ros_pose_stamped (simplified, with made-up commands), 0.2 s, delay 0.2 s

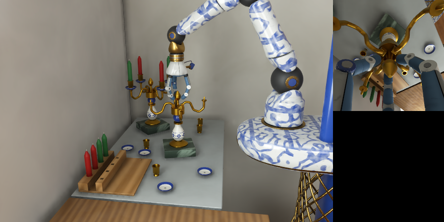R 483 -66 1057, 0 1 -100, -41 91 0, 32, tips 0 -24 146, 21 12 147, -21 12 147. Base. Camera 258 1178 1395, 21 -93 -30, -98 -21 -3
pose: {position: {x: 0.4826, y: -0.0658, z: 1.0574}, orientation: {x: -0.210, y: 0.978, z: 0.003, w: 0.001}}
gripper: {position: 0.0322}
thumb: {thumb_x: 0.0000, thumb_y: -0.0238, thumb_z: 0.1462}
index: {index_x: 0.0207, index_y: 0.0124, index_z: 0.1469}
middle: {middle_x: -0.0214, middle_y: 0.0116, middle_z: 0.1468}
base: {forward: 0.0000, left: 0.0000, turn_left: 0.000}

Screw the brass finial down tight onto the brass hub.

pose: {position: {x: 0.4822, y: -0.0663, z: 1.0576}, orientation: {x: -0.543, y: 0.840, z: 0.006, w: 0.003}}
gripper: {position: 0.0324}
index: {index_x: 0.0208, index_y: 0.0124, index_z: 0.1469}
middle: {middle_x: -0.0214, middle_y: 0.0114, middle_z: 0.1468}
base: {forward: 0.0000, left: 0.0001, turn_left: 0.000}
